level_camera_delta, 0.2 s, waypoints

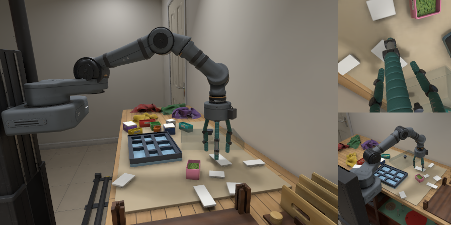R 178 342 757, 1 100 0, -96 1 -29, 81. Base. Camera 396, -1 23 97, 100 3 0

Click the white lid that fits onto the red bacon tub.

R501509500500501500500 B500500500
